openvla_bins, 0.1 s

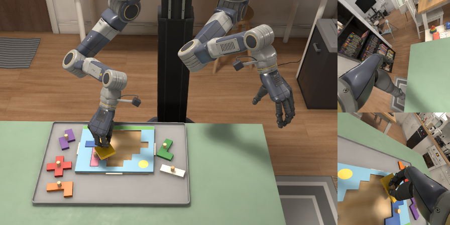R -228 110 1442, -2 71 70, -44 63 -64, 5, tips 15 35 125, 24 55 125, 6 55 126, -10 42 56, -22 42 51. L 311 0 1234, -3 70 71, -58 -59 56, 96, tips 15 12 123, 21 -106 124, 4 -106 125, -13 -107 122, -28 -104 102. Base. Camera 1990, 3 -70 -71

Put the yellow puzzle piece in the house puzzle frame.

131 119 138 127 146 147 0 128 128 128 128 128 128 128 128 128 128 128 128 128 128 128 128 128 128 128 128 128 255 128 128 128 128 128 128 128 128 128 128 128 128 128 128 128 128 128 128
